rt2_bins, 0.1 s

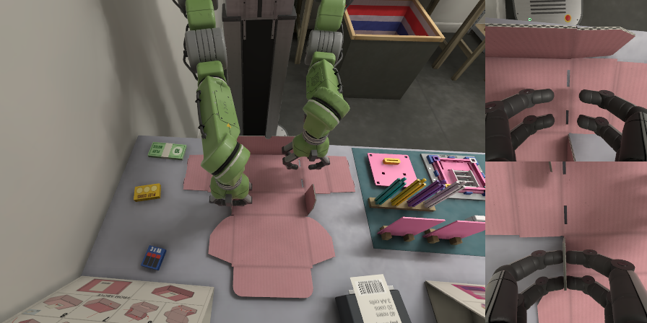R 583 -115 44, -13 0 -99, 6 100 0, 0, tips 19 -8 130, 18 6 131, -18 6 130, -18 -9 130. L 475 102 45, -8 1 -100, 6 100 0, 29, tips 18 23 131, 18 -22 131, -18 -22 131, -18 23 131. Base. Camera 864 -86 661, -55 1 -84, 3 100 -1

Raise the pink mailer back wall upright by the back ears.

0 127 128 129 128 122 128 254 128 128 128 128 128 128 128 128 128 128 128 128 128 129 128 128 128 128 196 128 128 128 128 128 128 128 128 128 128 128 128 128 128 128
